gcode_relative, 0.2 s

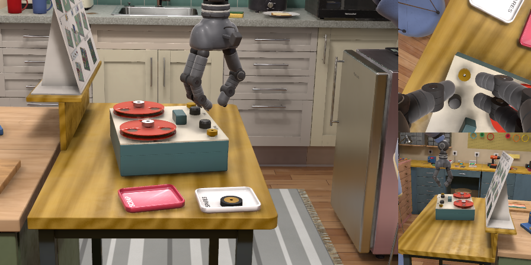R 583 59 165, 0 0 -100, 76 65 0, 25, tips 0 -24 175, 15 23 177, -15 23 177. Base. Camera 355 1443 512, 18 -94 -29, -98 -19 2

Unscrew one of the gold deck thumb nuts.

G91 G1 X-1.3 Y-1.6 Z-24.3 A0.0 B0.0 C0.0 S29.9
M100 (thumb) 0.0 -2.1 0.7
M100 (index) 0.0 0.3 1.7
M100 (middle) 0.0 0.3 1.7
